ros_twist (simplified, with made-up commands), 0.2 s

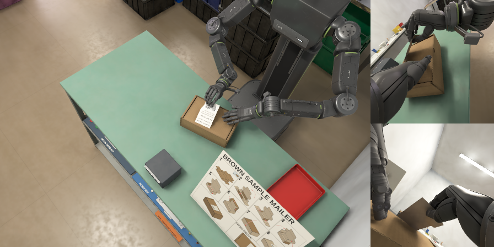R 621 -39 935, 90 20 -39, 38 9 92, 0, tips 13 36 104, 18 45 105, 3 45 105, -10 41 101, -23 41 92. L 536 87 871, -14 -7 -99, -65 76 4, 24, tips 47 -87 63, 22 -118 85, 3 -128 84, -15 -122 82, -34 -104 70. Base. Camera 1260 352 2084, -37 -31 -88, -70 71 4

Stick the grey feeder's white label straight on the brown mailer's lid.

right_twist: {linear: {x: -0.025, y: -0.005, z: -0.057}, angular: {x: -0.04, y: 0.16, z: 0.00}}
right_gripper: {position: 0.000}
right_thumb: {thumb_x: 0.000, thumb_y: 0.000, thumb_z: 0.000}
right_index: {index_x: 0.000, index_y: 0.000, index_z: 0.000}
right_middle: {middle_x: 0.000, middle_y: 0.000, middle_z: 0.000}
right_ring: {ring_x: 0.000, ring_y: 0.000, ring_z: 0.000}
right_little: {little_x: 0.000, little_y: 0.000, little_z: 0.000}
left_twist: {linear: {x: 0.000, y: 0.000, z: 0.000}, angular: {x: 0.00, y: 0.00, z: 0.00}}
left_gripper: {position: 0.022}
left_thumb: {thumb_x: 0.000, thumb_y: 0.000, thumb_z: 0.000}
left_index: {index_x: 0.000, index_y: 0.000, index_z: 0.000}
left_middle: {middle_x: 0.000, middle_y: 0.005, middle_z: 0.006}
left_ring: {ring_x: 0.000, ring_y: -0.007, ring_z: -0.006}
left_little: {little_x: 0.000, little_y: 0.000, little_z: 0.000}
cmd_vel: {linear: {x: 0.000, y: 0.000}, angular: {z: 0.00}}
